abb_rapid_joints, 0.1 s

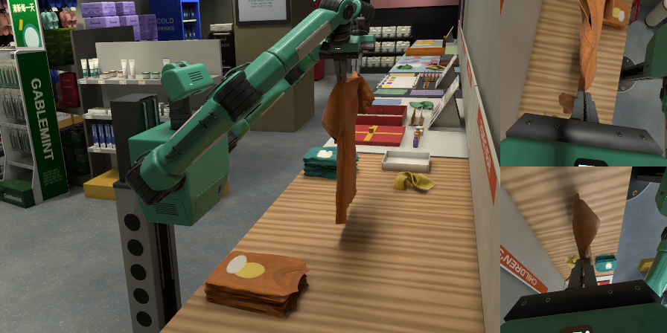R joints 130 8 -85 54 -48 100 -30, 570 51 520, 0 38 -92, -100 -1 -1, 4. L joints 137 42 -101 64 -45 112 -54, 570 313 505, 0 -38 -92, -100 -1 1, 3. Torso joints 503. Base. Camera 848 -1435 727, -35 89 -30, 94 35 -5
T_ROB_R: MoveAbsJ [130.2,7.6,-85.1,53.9,-48.1,100.4,-30.0], vmax, fine, tool0;
T_ROB_R: g_MoveTo 4.5;
T_ROB_L: MoveAbsJ [137.3,42.3,-101.2,64.0,-44.5,111.9,-53.6], vmax, fine, tool0;
T_ROB_L: g_MoveTo 2.8;
Set_torso [503.3];
Set_base [0.0,0.0,0.0];

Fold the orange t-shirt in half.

T_ROB_R: MoveAbsJ [130.0,9.0,-85.0,54.8,-48.2,101.0,-30.5], vmax, fine, tool0;
T_ROB_R: g_MoveTo 6.6;
T_ROB_L: MoveAbsJ [136.9,41.5,-100.8,64.5,-44.2,111.0,-52.4], vmax, fine, tool0;
T_ROB_L: g_MoveTo 5.2;
Set_base [-0.8,12.2,0.1];
